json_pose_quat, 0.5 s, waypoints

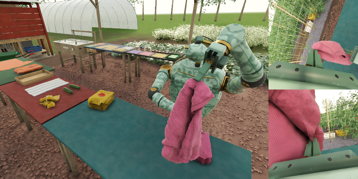R 676 88 253, 100 1 0, 1 -100 0, 3. L 671 126 579, 76 -24 -61, -64 -10 -76, 2. Base. Camera 1168 218 786, -70 -53 -48, -59 81 -2
{"right": {"position": [0.676, 0.088, 0.253], "rotation": [0.001, -0.707, -0.004, -0.707], "gripper": 0.003}, "left": {"position": [0.671, 0.126, 0.579], "rotation": [0.205, -0.629, 0.639, -0.393], "gripper": 0.002}, "base": [0.000, 0.000, 0.000]}

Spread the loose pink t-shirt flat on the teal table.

{"right": {"position": [0.675, 0.082, 0.254], "rotation": [-0.007, -0.712, -0.012, -0.702], "gripper": 0.004}, "left": {"position": [0.671, 0.127, 0.577], "rotation": [0.206, -0.628, 0.639, -0.394], "gripper": 0.000}}
